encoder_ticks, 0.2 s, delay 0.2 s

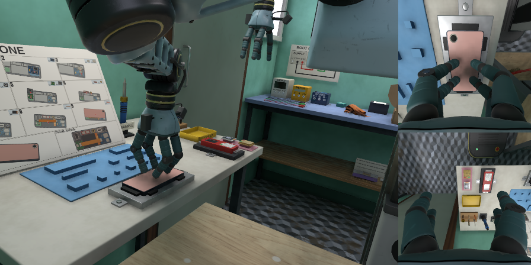R joints -9 126 16 130 122 -72 -47, 356 -270 1122, 0 0 -100, 0 100 0, 112, tips 19 -66 131, 19 66 131, -19 66 131, -19 -66 131. L joints 56 54 -86 118 -119 78 -114, 368 183 865, 0 0 -100, -100 0 0, 18, tips 18 18 131, 19 -17 131, -19 -16 130, -19 17 130. Torso joints 775. Base. Camera -10 659 1119, 49 -83 -26, -84 -53 11
1949,3482,2235,3529,3432,1232,1514,112,19,-66,131,19,66,131,-19,66,131,-19,-66,131,2684,2667,1066,3389,694,2937,748,18,18,18,131,19,-17,131,-19,-16,130,-19,17,130,775,0,0,2048

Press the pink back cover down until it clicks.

1949,3482,2235,3529,3431,1233,1514,112,19,-66,131,19,66,131,-19,66,131,-19,-66,131,2689,2670,1069,3395,698,2943,750,21,18,18,131,19,-19,131,-19,-18,131,-19,18,131,775,0,0,2048
